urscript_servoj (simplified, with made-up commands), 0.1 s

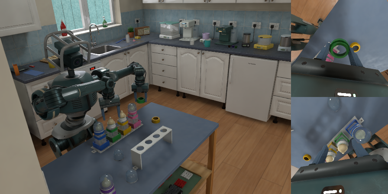R joints 117 13 -95 108 -65 83 124, 330 20 191, 0 1 -100, -53 -85 -1, 76. L joints 119 96 -101 138 102 -104 -14, 261 350 144, -1 0 -100, 85 53 -1, 58. Torso joints 373. Base. Camera 1288 -745 867, -61 67 -42, 76 65 -6
right: servoj([2.0435, 0.2301, -1.6610, 1.8886, -1.1284, 1.4487, 2.1709])
right: rq_move(80)
left: servoj([2.0691, 1.6718, -1.7684, 2.4155, 1.7765, -1.8108, -0.2373])
left: rq_move(122)
set_torso([0.373])
set_base([0.000, 0.000, 0.0000])

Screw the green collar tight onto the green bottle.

right: servoj([1.9994, 0.2958, -1.7088, 1.8143, -1.1770, 1.4642, 2.0644])
left: servoj([2.1197, 1.5237, -1.6761, 2.4025, 1.9424, -1.8510, -0.0795])
left: rq_move(129)
